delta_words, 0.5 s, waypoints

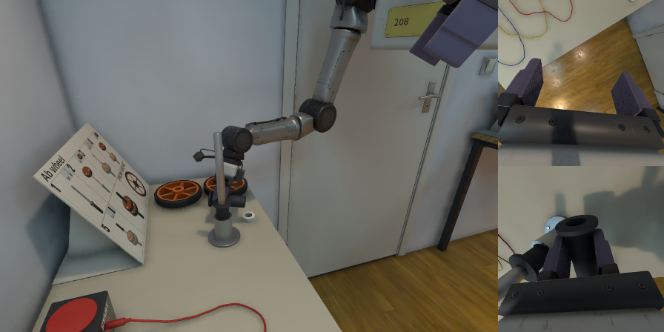R -88 394 673, -28 91 -30, 7 33 94, 33. L 221 4 339, -46 87 15, 38 4 93, 94. Base. Camera 475, -1 40 91, 100 1 0

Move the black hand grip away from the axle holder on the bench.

R right 132 up 16 near 52 ccw 16 close 33 L right 0 tipaway 0 B500500500
